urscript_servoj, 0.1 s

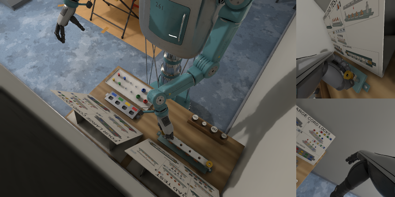R joints 71 87 -81 131 -132 63 -115, 397 -368 341, 0 0 -100, 99 -17 0, 96, tips 15 -12 123, 21 106 124, 4 106 125. L joints 19 4 -21 76 -28 -91 90, 457 253 89, 0 0 -100, -33 -94 0, 26, tips 15 -22 124, 24 -63 126, 7 -64 125. Torso joints 470. Base. Camera 716 365 974, -36 -30 -88, -61 79 -1
servoj([1.2360, 1.5114, -1.4056, 2.2894, -2.3074, 1.1001, -2.0008]) # right
rq_move(0) # right
set_thumb([0.015, -0.012, 0.123]) # right
set_index([0.021, 0.106, 0.124]) # right
set_middle([0.004, 0.106, 0.125]) # right
servoj([0.3238, 0.0644, -0.3709, 1.3334, -0.4819, -1.5845, 1.5666]) # left
rq_move(186) # left
set_thumb([0.015, -0.022, 0.124]) # left
set_index([0.024, -0.063, 0.126]) # left
set_middle([0.007, -0.064, 0.125]) # left
set_torso([0.470])
set_base([0.000, 0.000, 0.0000])

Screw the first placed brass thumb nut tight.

rq_move(233) # left
set_thumb([0.016, -0.036, 0.121]) # left
set_index([0.023, -0.056, 0.124]) # left
set_middle([0.006, -0.059, 0.123]) # left
set_base([0.000, 0.000, 0.0004])
